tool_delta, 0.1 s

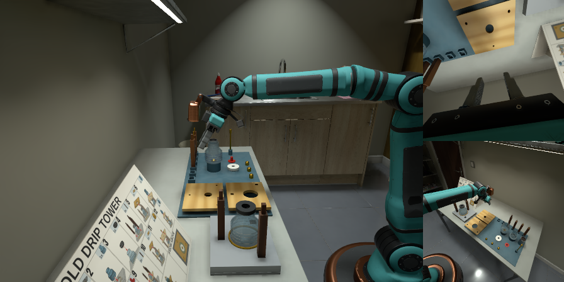R -39 320 887, -49 87 -1, 0 -1 -100, 44. Camera 562, -1 33 94, 100 2 0

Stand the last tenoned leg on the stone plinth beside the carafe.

R487430509501500500500
